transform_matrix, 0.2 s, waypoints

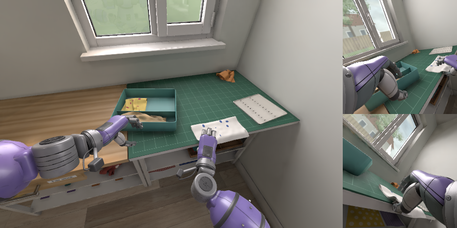R 508 -130 22, 74 -19 -65, 63 -17 76, 40, tips 15 19 125, 21 75 126, 4 75 125, -13 75 122. L 442 139 133, 31 -39 -87, -89 21 -41, 46, tips 15 -17 124, 21 -77 125, 4 -77 125, -13 -78 122. Base. Head 2 45. Camera 169 3 513, 71 3 -71, 4 -100 0
right matrix: 0.254 0.628 0.735 0.508 0.967 -0.165 -0.192 -0.130 0.001 0.760 -0.650 0.022; gripper: 0.040; thumb: 0.015 0.019 0.125; index: 0.021 0.075 0.126; middle: 0.004 0.075 0.125; ring: -0.013 0.075 0.122
left matrix: -0.339 -0.889 0.309 0.442 -0.897 0.205 -0.392 0.139 0.285 -0.410 -0.866 0.133; gripper: 0.046; thumb: 0.015 -0.017 0.124; index: 0.021 -0.077 0.125; middle: 0.004 -0.077 0.125; ring: -0.013 -0.078 0.122
base: 0.000 0.000 0.000
head: 0.036 0.784

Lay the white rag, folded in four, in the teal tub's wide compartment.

right matrix: 0.254 0.648 0.718 0.507 0.967 -0.171 -0.187 -0.129 0.001 0.742 -0.671 0.021; gripper: 0.031; thumb: 0.015 0.026 0.125; index: 0.021 0.069 0.126; middle: 0.004 0.070 0.125; ring: -0.013 0.069 0.122
left thumb: 0.015 -0.016 0.124
head: 0.034 0.784
